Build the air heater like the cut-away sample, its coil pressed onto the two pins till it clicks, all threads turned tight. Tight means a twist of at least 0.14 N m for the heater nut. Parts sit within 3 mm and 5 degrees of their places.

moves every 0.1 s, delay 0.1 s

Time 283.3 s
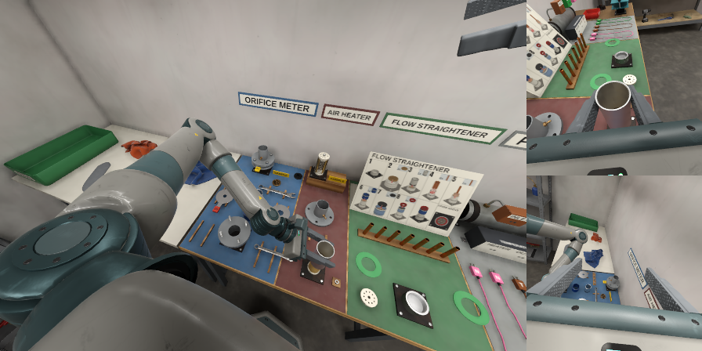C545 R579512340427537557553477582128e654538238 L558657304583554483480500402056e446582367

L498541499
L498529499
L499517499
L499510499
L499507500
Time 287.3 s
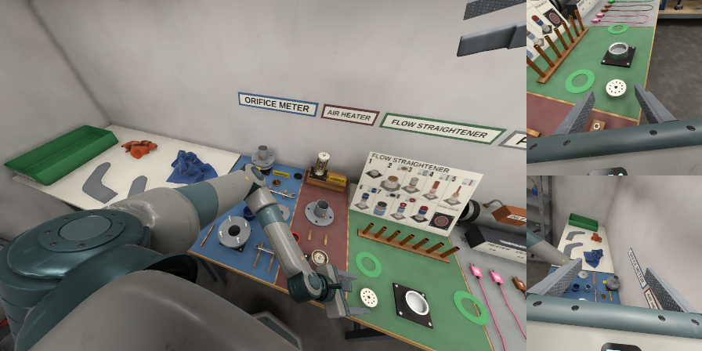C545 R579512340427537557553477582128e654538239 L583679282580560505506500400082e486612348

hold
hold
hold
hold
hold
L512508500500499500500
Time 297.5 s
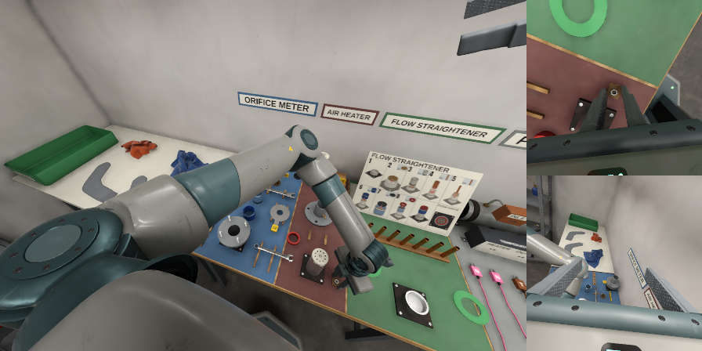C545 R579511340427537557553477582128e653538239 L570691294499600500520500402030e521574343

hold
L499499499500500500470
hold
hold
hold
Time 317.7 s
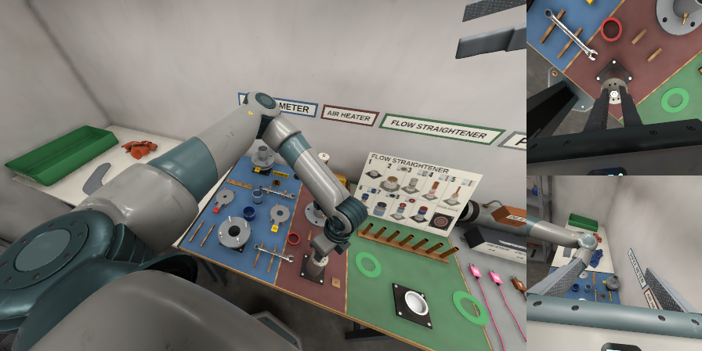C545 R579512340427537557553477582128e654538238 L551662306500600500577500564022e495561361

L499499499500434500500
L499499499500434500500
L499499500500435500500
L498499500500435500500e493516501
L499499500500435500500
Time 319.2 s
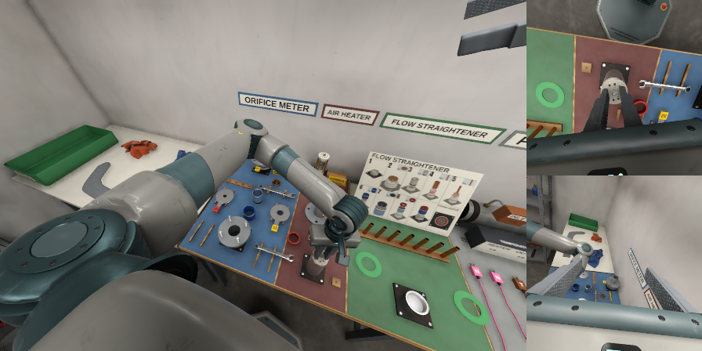C545 R579511340427537557553477582128e654538238 L551661306500600500400500504020e488579361

hold
hold
hold
L498499499500522500500
L498499499500545500500
L498499499500561500500e505482502
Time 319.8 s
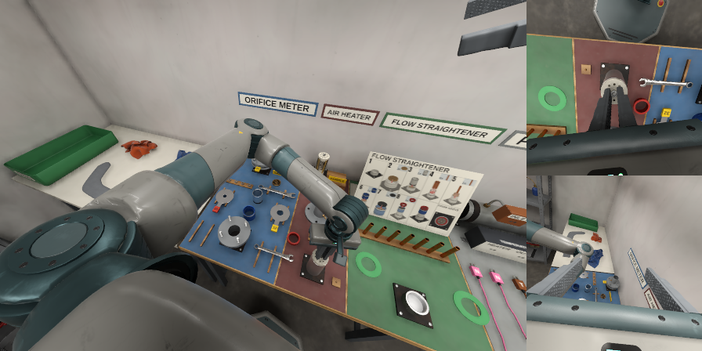C545 R579511340427537557553477582128e654538238 L551661306500600500402500519012e489578361

L498499499500564500500
L498499499500565500500e507479501
L498499499500565500500
L499499499500566500500
L499499499500566500500e506481500
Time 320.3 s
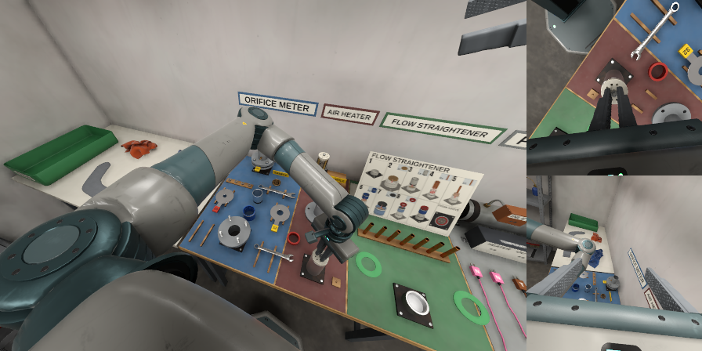C545 R579511340427537557553477582128e654537238 L551660306500600500461500592012e491570362

L499499499500565500500
L499499499500565500500
L498499499500565500500
L498499499500566500500e507482498
L498499499500566500500
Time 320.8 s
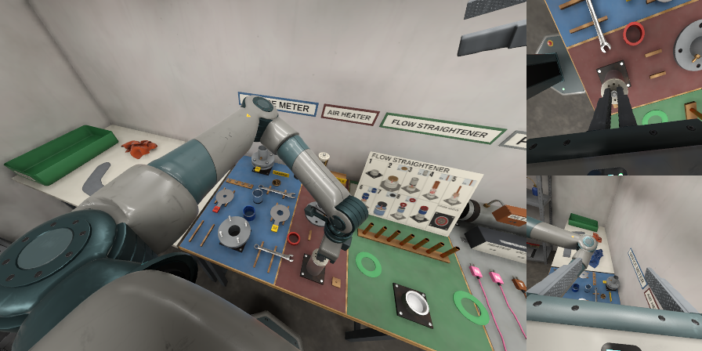C545 R579512340427537557553477582128e654538238 L551661306500600500557500582012e495562361

L498499499500565500500
L498499499500565500500
L498499499500565500500
L498499499500566500500e509483495
L498499499500565500500
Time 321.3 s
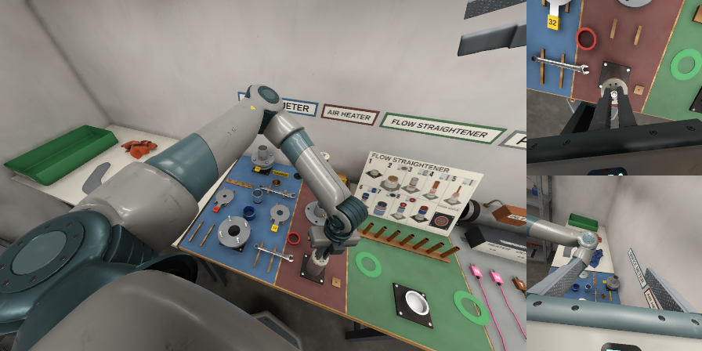C545 R579512340427537557553477582128e654538238 L551661306500600500600500495012e497555360

L498499499500565500500
L498499499500565500500
L498499499500566500500
L498499499500566500500e510486493
L498499499501565500500
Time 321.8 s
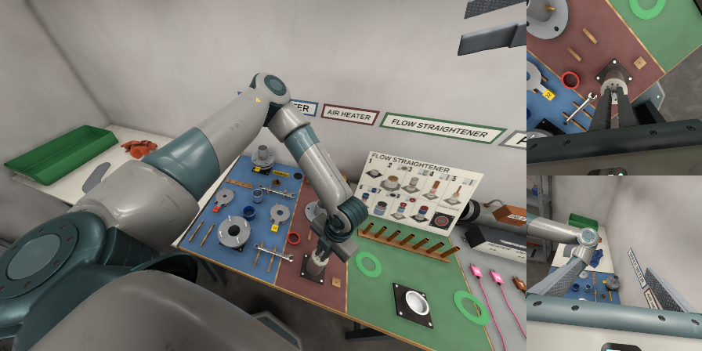C545 R579511340427537557553477582128e653537238 L551661306500600500549500413012e501548358

L498499499501565500500
L498499499500565500500
L498499499500562500500
L498499499500543500500
L498499499500522500500
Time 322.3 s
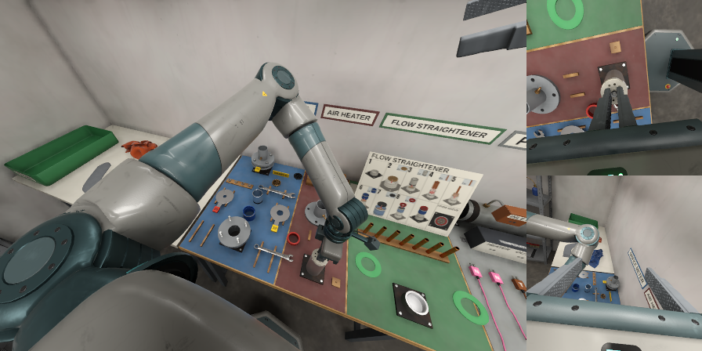C545 R579512340427537557553477582128e654538238 L551661306500600500456500410012e504543356

hold
hold
hold
L498499499500499500510
hold
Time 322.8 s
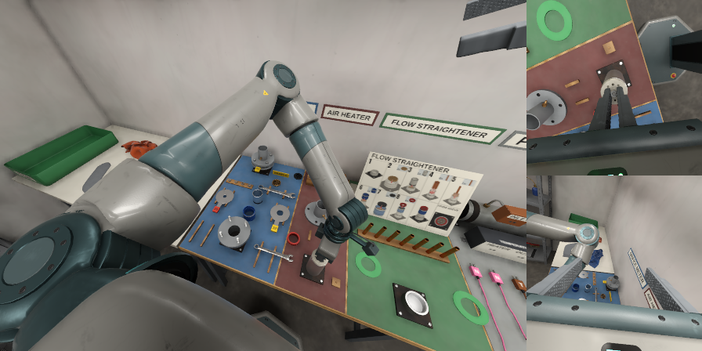C545 R579512340427537557553477582128e654538238 L551661306500600500446500416013e505542355

hold
hold
L499499501500496500500
L499499500500478500500
L499499500500457500500
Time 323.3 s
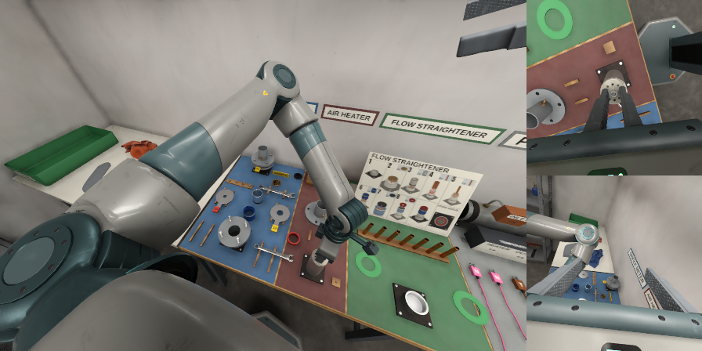C545 R579512340427537557553477582128e654538238 L551661306500600500449500414022e505542355

L498499499500441500500e495511504
L498499499500436500500
L498499500500435500500
L499499500500435500500
L499500500500434500500
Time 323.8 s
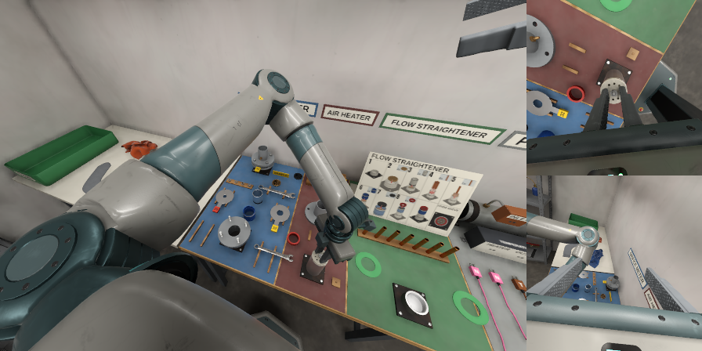C545 R579512340427537557553477582128e654538238 L551661306500600500535500406022e502546357

L499499499501434500500e493514505
L498499499501434500500
L498499499501435500500
L499499500500435499500e491514505
L499500499500435499500
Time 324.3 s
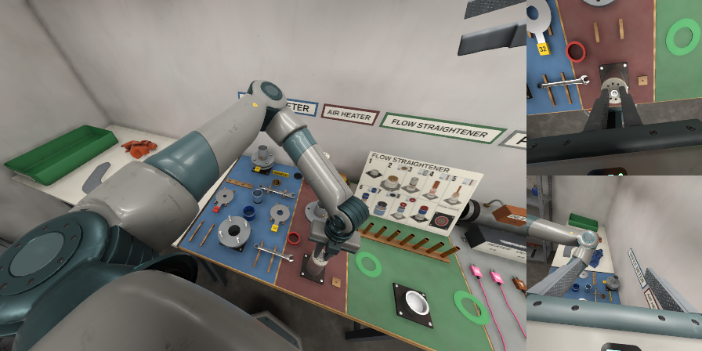C545 R579511340427537557553477582128e654537238 L550661306500600500598500480022e499552359

L498499500500435500500
L498500499500434500500
L499499500500434500500e493514503
L499499499500435500500
L499499500500435500500
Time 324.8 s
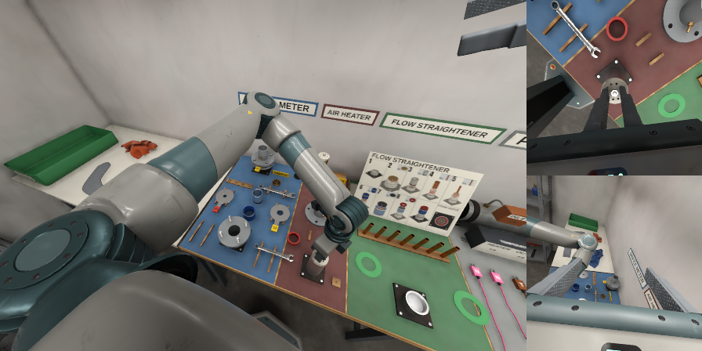C545 R579511340427537557553477582128e654537238 L551661306500600500569500572022e496560361

L498500500500435500500
L498500500500434500500
L498499500500434500500e493517501
L499499499500435500500
L499499499501435500500
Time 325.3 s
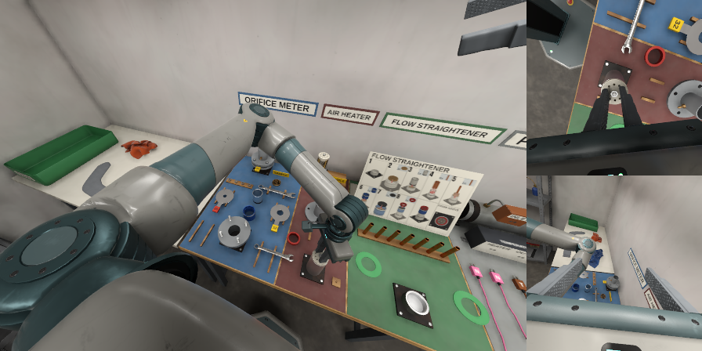C545 R579511340427537557553477582128e654537238 L551661306500600500476500597022e492567362

L498500499501435500500e494518500
L499499500500434499500
L499499499500434499500
L498499500500438500500e493518499
L498499499500457500500
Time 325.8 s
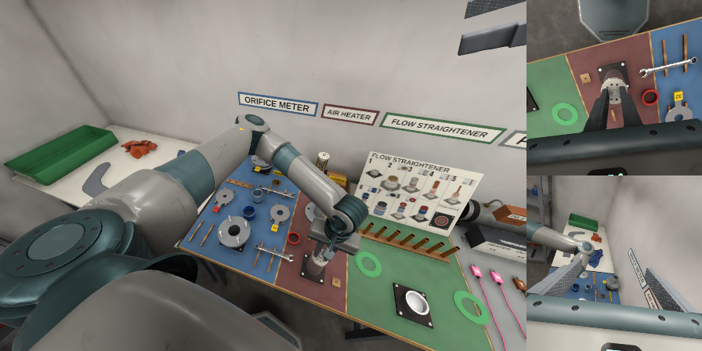C545 R579511340427537557553477582128e654537238 L551660306500600500405500532022e489575362

hold
hold
L499499500500499500478
hold
hold
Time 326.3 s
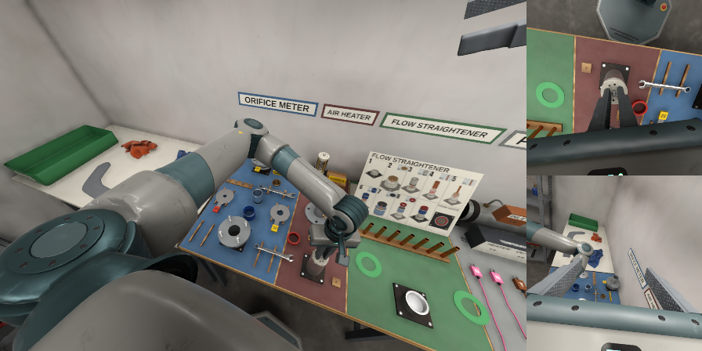C545 R579511340427537557553477582128e654537238 L551660306500600500400500504012e488578362

hold
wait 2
L498500500500523500500
L498500500500545500500e505485501
L498500500500561500500
L499500500500565500500
